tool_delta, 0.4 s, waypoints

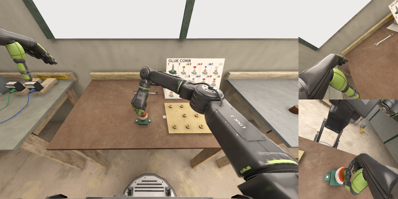R -38 476 354, -1 100 0, -40 0 -91, 5, tips 18 32 106, 18 60 108, 7 44 73, -10 40 64, -21 39 58. L -389 182 330, 0 100 0, 0 0 -100, 96, tips 15 12 123, 21 -106 124, 4 -106 125, -13 -107 122, -28 -104 102. Base. Head 0 46. Camera 563, 0 72 69, 100 0 0

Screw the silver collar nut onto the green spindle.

R500498500500500524495t501506497i502491496m500500496r500500496l501501496 L500500500500500500500 B500500500
